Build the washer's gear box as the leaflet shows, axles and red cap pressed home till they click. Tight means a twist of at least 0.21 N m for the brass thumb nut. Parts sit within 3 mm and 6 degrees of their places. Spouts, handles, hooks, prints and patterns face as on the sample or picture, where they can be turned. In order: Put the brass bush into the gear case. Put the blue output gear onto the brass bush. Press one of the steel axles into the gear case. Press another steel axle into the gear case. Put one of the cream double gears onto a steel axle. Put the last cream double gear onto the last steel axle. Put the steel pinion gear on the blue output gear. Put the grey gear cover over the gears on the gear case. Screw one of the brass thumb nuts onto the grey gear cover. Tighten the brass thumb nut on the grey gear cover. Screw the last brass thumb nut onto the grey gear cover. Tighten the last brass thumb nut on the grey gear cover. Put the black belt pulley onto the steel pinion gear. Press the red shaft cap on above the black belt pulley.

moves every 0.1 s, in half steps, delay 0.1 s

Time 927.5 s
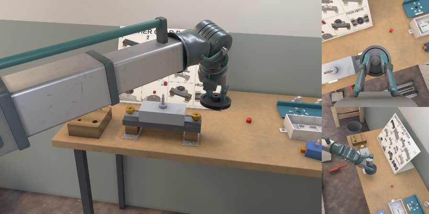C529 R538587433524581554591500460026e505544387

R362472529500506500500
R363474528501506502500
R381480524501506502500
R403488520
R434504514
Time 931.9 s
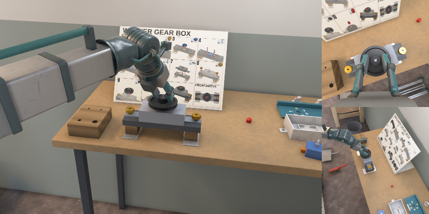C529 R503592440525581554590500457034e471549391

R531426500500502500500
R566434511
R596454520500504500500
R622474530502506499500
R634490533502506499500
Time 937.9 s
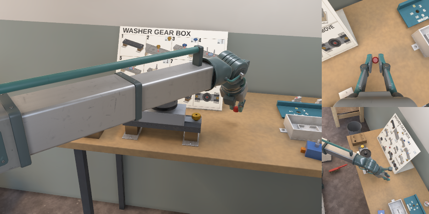C529 R562609457531579553586500449016e525564411

R367440463500494500500
R367440463500494500500
R367440463
R366440465500494500500
R367440463
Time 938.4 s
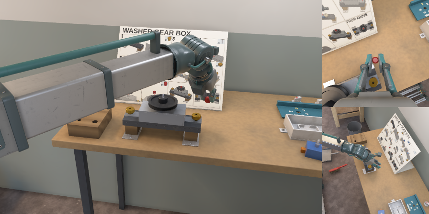C529 R536597449530579554588500453016e501554402

R370442464500494500500
R376444467501494502500
R391454470
R411468476
R441492484500498500500
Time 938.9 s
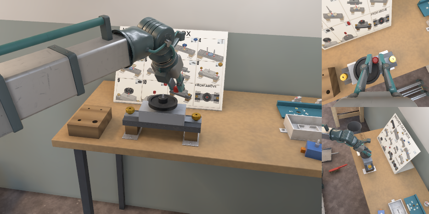C529 R510586443528578555590500456016e478544393

R467510491
R483514495
hold
hold
R500502500
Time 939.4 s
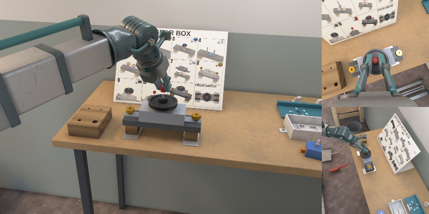C529 R503586440527578556590500457016e470544390

hold
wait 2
R500504497
R501506494498500501500
R501510494
R500510497
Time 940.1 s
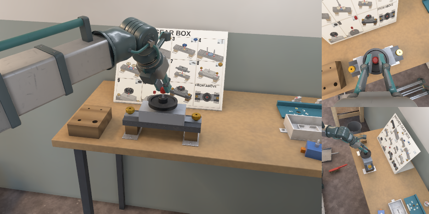C529 R503587440527579555590500457016e471545390

R502512499
R500512500
R500514500
R500512500
R500508500
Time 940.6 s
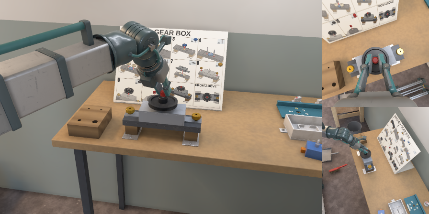C529 R503589440527579555590500457016e471547390

hold
R500502500
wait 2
R500506500
R500512500
R500518500
R500522500
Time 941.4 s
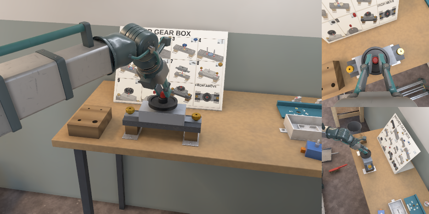C529 R503590440527579556590500457016e471548390

hold
hold
hold
R501510502
R500502503496500501510
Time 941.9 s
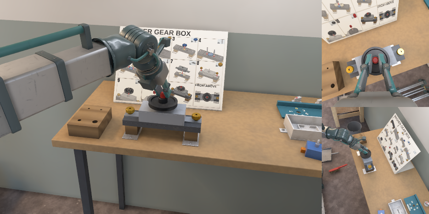C529 R503590440527578557590500456016e470549389

R500500503496500501509
hold
hold
hold
hold
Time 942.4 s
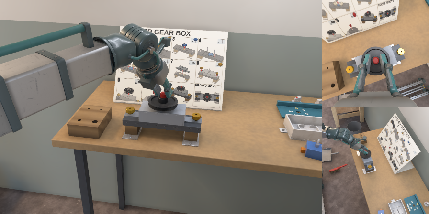C529 R503590440527579555590500457025e470548390

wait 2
R497488497
R497474493500500500525
R493452485
R488432476
R484414464
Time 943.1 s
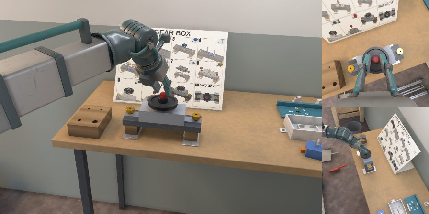C529 R502587439527579555590500457028e470545389

R479402458
R479404458
R481414461
R486434470
R491454479
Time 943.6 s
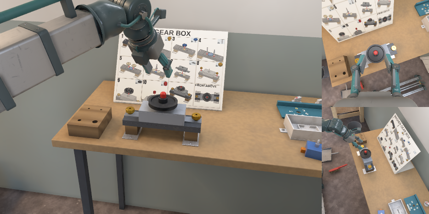C529 R498569432527579555590500456050e466530383

R494474489
hold
hold
hold
hold
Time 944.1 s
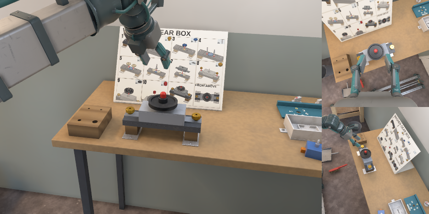C529 R497563429527579555590500457050e465525380

hold
hold
hold
hold
hold
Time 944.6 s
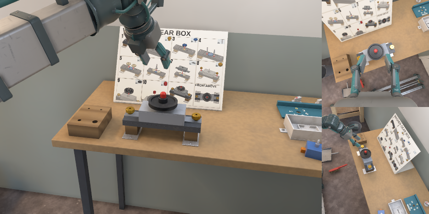C529 R497563429527579555590500457050e465525380

hold
hold
hold
hold
hold
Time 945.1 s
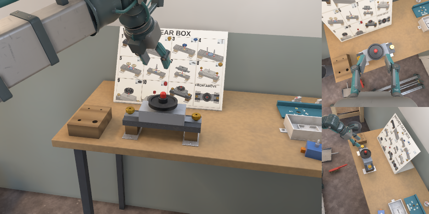C529 R497563429527579555590500457050e465525380

done
